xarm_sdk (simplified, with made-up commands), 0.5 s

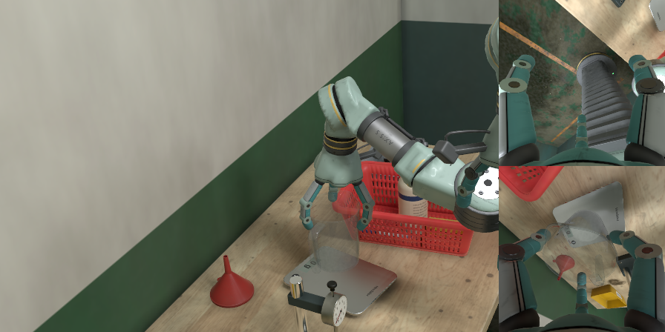R 447 -482 164, 6 -13 -99, 59 80 -7, 97, tips 0 -60 147, 47 26 147, -49 28 147. L 491 -54 372, 0 0 -100, 0 -100 0, 142, tips 0 82 147, 71 -41 147, -71 -41 147. Camera 1090 378 868, -43 -77 -47, -83 54 -13
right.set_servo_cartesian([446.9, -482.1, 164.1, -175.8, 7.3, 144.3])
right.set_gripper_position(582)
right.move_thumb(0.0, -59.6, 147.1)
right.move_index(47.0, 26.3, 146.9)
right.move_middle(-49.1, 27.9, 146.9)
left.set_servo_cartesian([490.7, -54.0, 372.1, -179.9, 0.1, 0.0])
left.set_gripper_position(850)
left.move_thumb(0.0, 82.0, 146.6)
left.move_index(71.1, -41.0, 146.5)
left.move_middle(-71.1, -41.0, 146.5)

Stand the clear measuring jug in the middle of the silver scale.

right.set_servo_cartesian([442.6, -463.9, 144.7, -175.8, 6.9, 144.3])
right.set_gripper_position(495)
right.move_thumb(0.0, -52.7, 147.6)
right.move_index(31.0, 20.9, 145.9)
right.move_middle(-32.2, 20.0, 145.9)
left.set_servo_cartesian([490.7, -54.7, 372.0, -179.9, 0.0, 0.0])
